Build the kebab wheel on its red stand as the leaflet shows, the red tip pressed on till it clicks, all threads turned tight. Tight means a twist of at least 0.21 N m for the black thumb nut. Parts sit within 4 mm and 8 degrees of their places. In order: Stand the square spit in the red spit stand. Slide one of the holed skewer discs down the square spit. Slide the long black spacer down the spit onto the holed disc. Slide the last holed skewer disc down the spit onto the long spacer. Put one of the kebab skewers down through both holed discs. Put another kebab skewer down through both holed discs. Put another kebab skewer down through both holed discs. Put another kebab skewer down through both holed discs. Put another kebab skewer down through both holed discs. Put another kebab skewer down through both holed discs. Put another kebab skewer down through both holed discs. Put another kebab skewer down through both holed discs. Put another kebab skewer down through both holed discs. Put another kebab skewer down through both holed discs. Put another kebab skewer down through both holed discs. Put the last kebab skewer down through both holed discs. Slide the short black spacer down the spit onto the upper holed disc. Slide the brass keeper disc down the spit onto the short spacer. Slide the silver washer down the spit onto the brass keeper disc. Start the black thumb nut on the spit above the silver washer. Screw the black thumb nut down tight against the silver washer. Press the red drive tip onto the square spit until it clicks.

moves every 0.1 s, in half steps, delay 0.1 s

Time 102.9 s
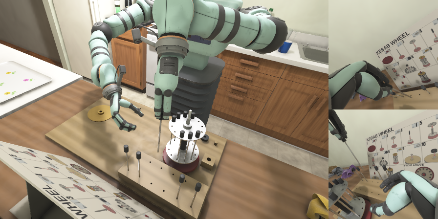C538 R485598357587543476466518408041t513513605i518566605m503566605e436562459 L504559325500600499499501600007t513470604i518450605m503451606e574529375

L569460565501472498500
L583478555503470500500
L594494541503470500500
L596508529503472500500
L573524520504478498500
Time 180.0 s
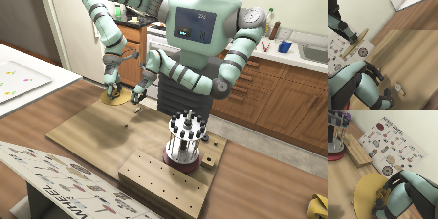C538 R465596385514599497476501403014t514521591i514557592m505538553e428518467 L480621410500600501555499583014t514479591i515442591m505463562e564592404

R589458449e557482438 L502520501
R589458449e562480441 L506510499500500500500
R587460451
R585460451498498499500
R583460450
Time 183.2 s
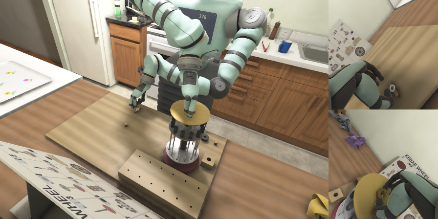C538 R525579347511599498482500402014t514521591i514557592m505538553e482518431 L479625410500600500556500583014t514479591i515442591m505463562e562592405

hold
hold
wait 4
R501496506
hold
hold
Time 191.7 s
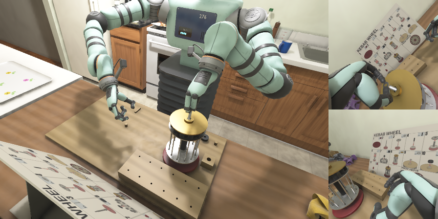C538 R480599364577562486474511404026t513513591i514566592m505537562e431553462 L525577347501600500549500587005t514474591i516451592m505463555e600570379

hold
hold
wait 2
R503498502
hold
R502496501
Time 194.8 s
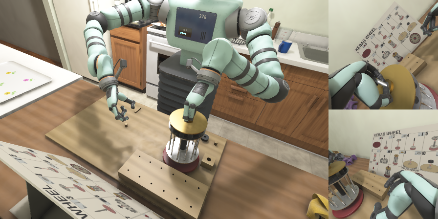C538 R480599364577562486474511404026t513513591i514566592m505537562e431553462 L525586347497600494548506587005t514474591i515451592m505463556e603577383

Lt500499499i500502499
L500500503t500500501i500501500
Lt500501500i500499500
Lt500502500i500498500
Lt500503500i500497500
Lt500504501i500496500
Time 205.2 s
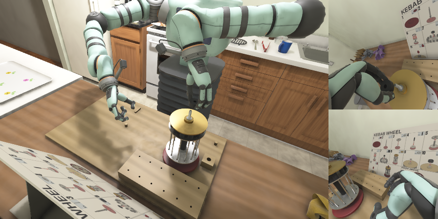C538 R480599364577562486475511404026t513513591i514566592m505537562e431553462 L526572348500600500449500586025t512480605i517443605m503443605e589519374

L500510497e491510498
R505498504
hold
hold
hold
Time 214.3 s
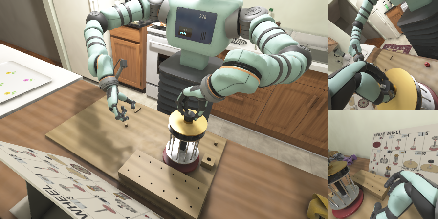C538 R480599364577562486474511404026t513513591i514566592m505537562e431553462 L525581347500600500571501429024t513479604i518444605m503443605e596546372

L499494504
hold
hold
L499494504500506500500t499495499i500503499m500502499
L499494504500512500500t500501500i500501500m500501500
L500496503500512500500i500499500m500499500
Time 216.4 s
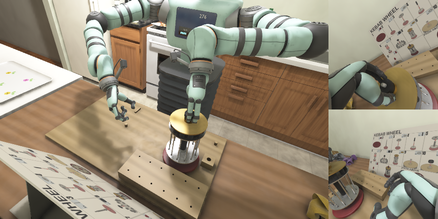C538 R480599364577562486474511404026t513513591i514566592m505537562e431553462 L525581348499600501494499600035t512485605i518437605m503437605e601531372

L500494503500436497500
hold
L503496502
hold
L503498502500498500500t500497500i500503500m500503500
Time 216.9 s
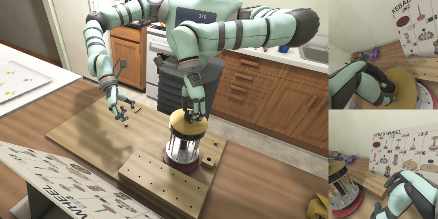C538 R480599364577562486475511404026t513513591i514566592m505537562e431553462 L524581348500600500457499590035t512485605i518437605m503437605e589524373

L503498502498494499500t500495500i500505500m500505500
L503498502498490499500t500495500i500505500m500505500
L502498501500488500500t500495500i500505500m500505500
L502498501500490500500t500501500i500501500m500505500
L502498504500492500500m500505500
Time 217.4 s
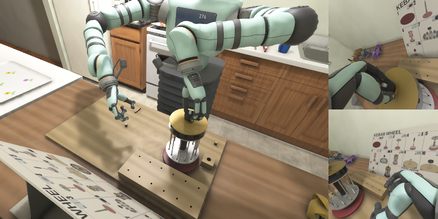C538 R480599364577562486474511404026t513513591i514566592m505537562e431553462 L525581347500600500450500587026t512481605i518442606m503443605e587523373

L502498504500502500500t501497499i500503499m500501499
L502498501500544500500t501492499i500505499
L502498501500588500500t501488497i500507498m500501499
L503498502500606500500t500487497i500508498m500502499
L503496502500610500500i500509498m500503499
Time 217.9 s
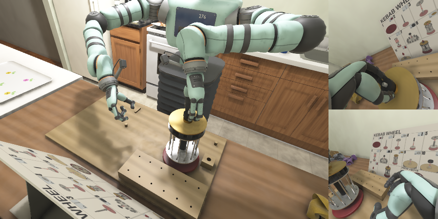C538 R480599364577562486475511404026t513513591i514566592m505537562e431553462 L525581348500600500489500599024t513479604i518442605m503444605e595528372

L503496502500610500500
L502496501500610503500t500490498
L500496503500612503500
L500496503499612502500
L500496503500610500500
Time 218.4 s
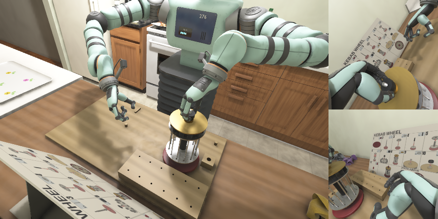C538 R480599364577562486474511404026t513513591i514566592m505537562e431553462 L525581348501600500580499560023t513479604i518442605m503445605e616538375

L500496500502610501500e482538497
L500496500502610501500
L499496502500610503500
L498496503499610502500
L499496504500604500500
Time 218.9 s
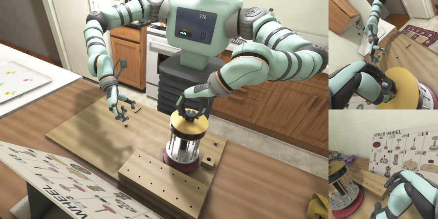C538 R480599364577562486474511404026t513513591i514566592m505537562e431553462 L525581347500600500592500462023t513479604i518442606m503445605e609546374

L499494504500566500500
hold
hold
L504496505498500499500
L502496504t499492498i499507498m501501500
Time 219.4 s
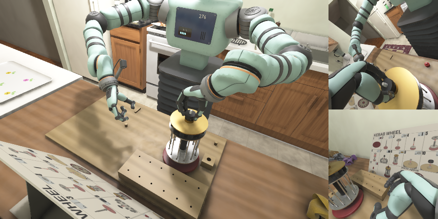C538 R480599364577562486475511404026t513513591i514566592m505537562e431553462 L525581347500600500571500429023t513479604i518442606m503445605e597546372

L500496503500506500500t500497500i500502500m500501500
L500496503500512500500t500501500i500499500m500499500
L500496503498512499500t500501500i500499500
L500496503498502499500t500502500i500498500m500498500
L500496503500458500500t500502500i500498500m500497500
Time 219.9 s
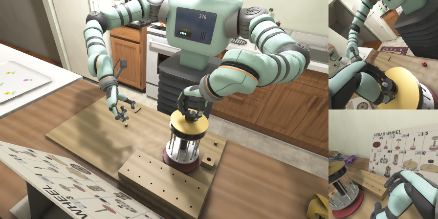C538 R480599364577562486474511404026t513513591i514566592m505537562e431553462 L525581347500600500566500424027t513481605i518440606m503444605e595546372

L502498504500414500500t500504500i500496500m500494500
L505496504500394500500t500503500
L503496502499390502500
L500498503499390502500
L498498503500390503500
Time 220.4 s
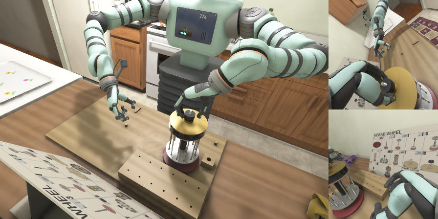C538 R480598364577562486475511404026t513513591i514566592m505537562e431553462 L525581347502600500600498498035t513485605i518436606m503438605e612545374

L498496503500392503500i500501500
L499496504499392502500
L499496504500390500500
L499496502499390502500
L499496502498390499500
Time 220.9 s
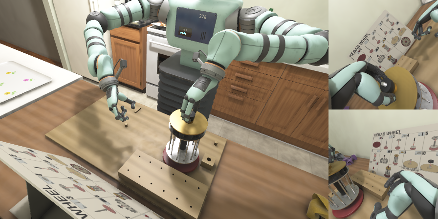C538 R480599364577562486474511404026t513513591i514566592m505537562e431553462 L525581348500600501553499585035t513485605i518437606m503438605e614536374

L499496502500390500500
L499496502498390499500
L500496503500398497500
L500494503500436497500
L502494504498476499500
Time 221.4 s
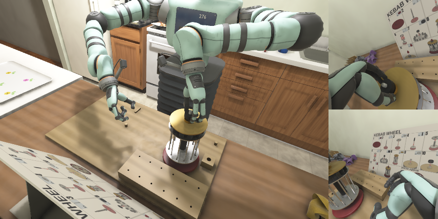C538 R480599364577562486475511404026t513513591i514566592m505537562e431553462 L525581347500600500461500592035t513485605i518437606m503437605e592526372

hold
hold
hold
hold
L499498502
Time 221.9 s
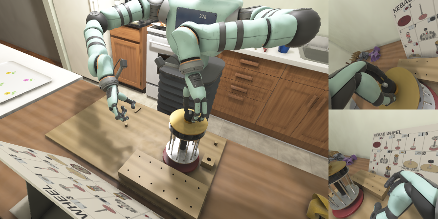C538 R480599364577562486474511404026t513513591i514566592m505537562e431553462 L525581347500600499456500590035t513485605i518437606m503437605e589524373

hold
L500498503
hold
hold
L502496504500494500500t500496500i500505500m500502501
L500496503503490500500t500494500i500507500m500504501
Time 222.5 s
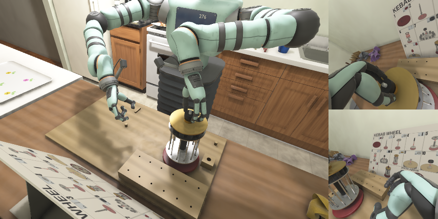C538 R480599364577562486474511404026t513513591i514566592m505537562e431553462 L525581347500600500456500590035t513485605i518437606m503438605e589524373

L500496503503488500500i500507500m500505500
L500498503500490500500t500498500i500502500m500506500
L500498503500494500500t500500499m500506499
L500496503500502500500m500506500
L502498504500542500500t501494499i499506498m500501499
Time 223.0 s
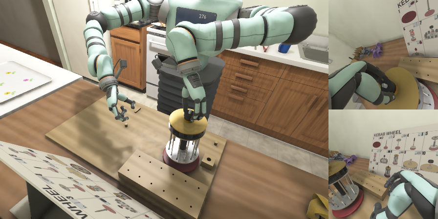C538 R480599364577562486475511404026t513513591i514566592m505537562e431553462 L525581348500600501450499586027t512483604i518442606m503445606e586523373

L502498504500586500500t501489498i499509498
L503498502499606502500t500486498i499509498m501501499
L504496501500612503500i500509498m501503499
L504496501500612503500
L502498501499612502500t499488497
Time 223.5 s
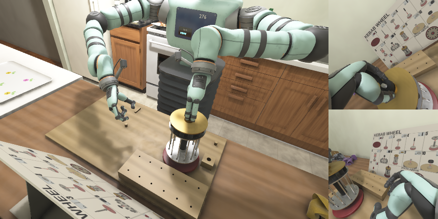C538 R480599364577562486474511404026t513513591i514566592m505537562e431553462 L525581348501600501530498595025t514480605i518443606m503443605e605533372

L500498503499610502500m500504498
L499496502500610503500
L500496500500610503500
L501496498500610503500
L500496500502610501500
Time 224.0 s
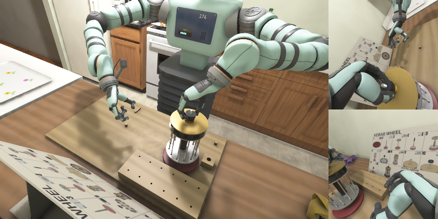C538 R480599364577562486474511404026t513513591i514566592m505537562e431553462 L525581347501600500599499512024t513480604i518443606m503443605e616543375

L499496502502610501500
L499496504500612503500
L499496504500604503500
L496494505500566500500
L498494506500524500500
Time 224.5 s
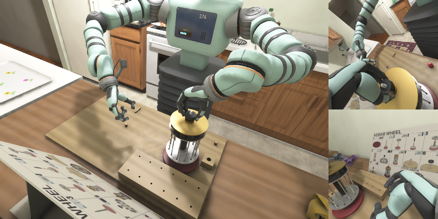C538 R480599364577562486474511404026t513513591i514566592m505537562e431553462 L525581347500600500571500430024t513480604i518443606m503443605e597546372

Lt499491498i499508498m500504499
Lt499492498i499507498m500503499
hold
hold
L499494502
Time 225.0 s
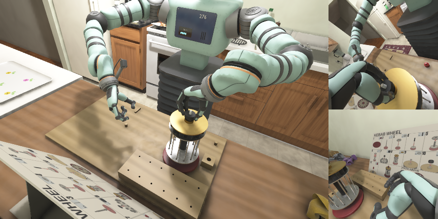C538 R480599364577562486474511404026t513513591i514566592m505537562e431553462 L525581348500600500570501429025t512481604i518443606m503443605e597546372

hold
hold
hold
L502494504500506500500t500496499i500503499m500502499
L500494503500512500500t501500500i500500501m500501500
L499494504500512500500t500501500i500499500m500499500
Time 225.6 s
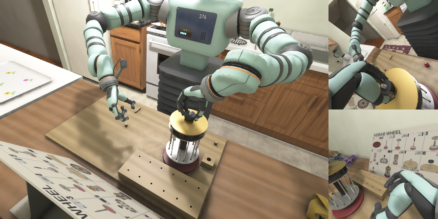C538 R480599364577562486474511404026t513513591i514566592m505537562e431553462 L525581347500600501569501428025t512481604i518443606m503443605e597546372

L499494504498502499500t499501500i500498500m500498500
L502496504498460499500t499502500i500498499m500497500
L503498502500414500500t499503500i500497500m500497500
L503498502500394500500t500503500i500497500m500496500
L503496502500392500500t500501500i500496500
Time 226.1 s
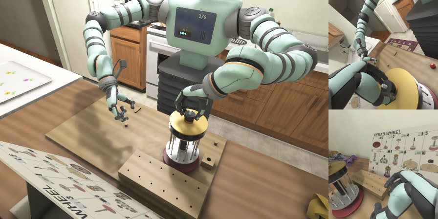C538 R480599364577562486475511404026t513513591i514566592m505537562e431553462 L525581348501600500586499449031t512484604i518440606m503440605e604546373

L500496503499390502500
L499498504499390502500
L498496503500392503500
L498496503502392501500m501499500
L498496503500390500500
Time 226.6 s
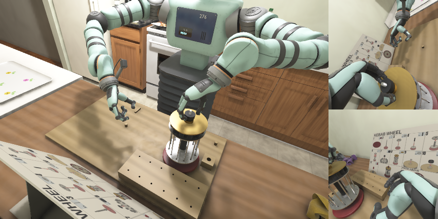C538 R480599364577562486474511404026t513513591i514566592m505537562e431553462 L525581348501600500588499547035t512485604i518437606m503438605e617538375

L499496502498388499500
L499496502498388499500
L500496503498390499500
L500496503498390499500
L500496503500398497500
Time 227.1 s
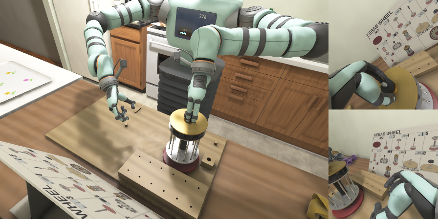C538 R480599364577562486474511404026t513513591i514566592m505537562e431553462 L525581348499600501504499600036t512485604i518437606m504437605e601530372

L500494503500436497500
hold
L503496502500496500500
hold
hold
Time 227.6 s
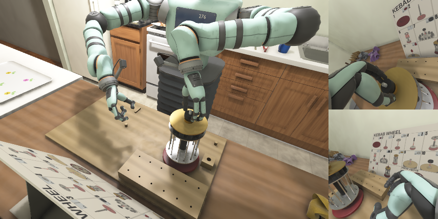C538 R480599364577562486475511404026t513513591i514566592m505537562e431553462 L525581348500600500457500590036t512485604i518437606m504437605e589523373

hold
hold
L500498503
L500500503
hold
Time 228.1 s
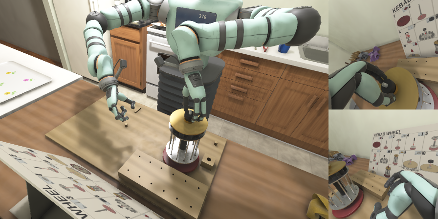C538 R480599364577562486474511404026t513513591i514566592m505537562e431553462 L525581348500600500457500590036t512485604i518437606m504437605e589523373

hold
hold
L500496503500494500500t500495500i500506500m500505500
L500496503498488499500
L500498503498488499500t500495500i500506500m500505500
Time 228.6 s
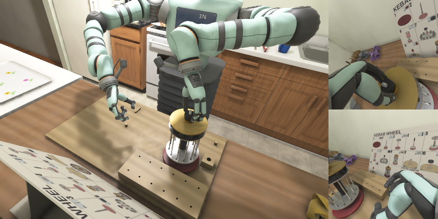C538 R480599364577562486474511404026t513513591i514566592m505537562e431553462 L525581348500600500454500589031t512483605i518439606m504439605e588523373

L500496503500490500500t500496500i500501500m500505500
L500496503500492500500t500501500m500505500
L502498501500502500500m500503500
L503498502502544501500t501495499i500505499m500501499
L502498504502588501500t501489498i499508498
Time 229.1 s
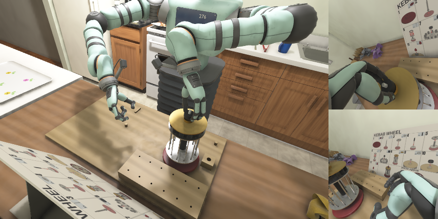C538 R480599364577562486475511404026t513513591i514566592m505537562e431553462 L525581348500600500454500589027t512482605i518441606m504444606e586522373

L503498502500606500500t501492499i500506499m500501499
L504496501500610500500t500493498i500507498m500502499
L502496501499610502500t500492498i500508498
L500496503500610503500t500491498i499509498
L500496503502612501500t500489498m500502500
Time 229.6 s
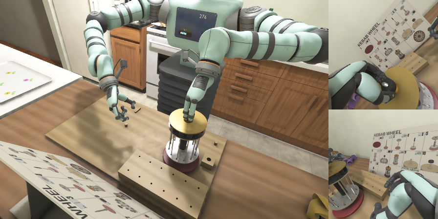C538 R480599364577562486474511404026t513513591i514566592m505537562e431553462 L525581348501600500549499587024t513480604i518442605m504444605e609534373

L500496503500610503500
L499496502500610503500t500490498
L500496500502610501500i500510498m500503499
L499496502502610501500
L498496503500610503500
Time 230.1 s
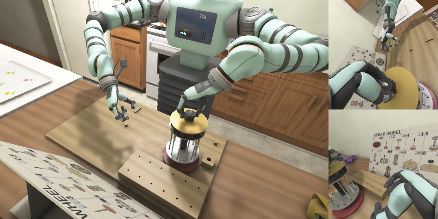C538 R480599364577562486474511404026t513513591i514566592m505537562e431553462 L525581347501600501600499502023t513479604i518442606m503445605e616542375

L499496504499610502500
L499496504499604502500
L499496504500566500500
hold
hold
